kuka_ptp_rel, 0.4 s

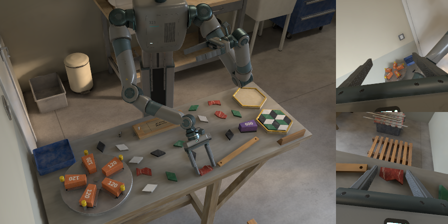R joints 51 0 -70 61 -165 51 47, 792 121 872, 66 26 -70, 36 -93 0, 90. L joints 47 25 -4 127 -87 78 -23, 529 79 1398, 23 -96 -13, -94 -19 -30, 128. Torso joints 850. Base. Camera 1793 -266 2235, -72 13 -68, 17 99 1

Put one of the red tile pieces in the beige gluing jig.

R: PTP_REL {A1 -0.10, A2 0.04, A3 0.04, A4 0.17, A5 -0.14, A6 0.15, A7 0.08}
R: GRIP(65.0)
